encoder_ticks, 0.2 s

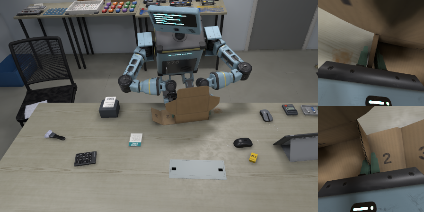R joints 104 31 -84 113 -130 87 -101, 524 -95 18, 41 2 -91, 4 -100 0, 3. L joints 107 31 -86 111 -130 93 -100, 540 129 28, 42 13 -90, 5 -99 -12, 18. Torso joints 316. Base. Camera 1717 -209 1169, -75 1 -66, 7 100 -6
3232,2401,1087,3335,568,3043,895,3,3268,2404,1064,3311,567,3108,906,18,316,0,0,2048

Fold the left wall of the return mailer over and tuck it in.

3220,2405,1075,3335,544,3028,899,0,3256,2403,1052,3298,553,3100,904,16,315,0,0,2048
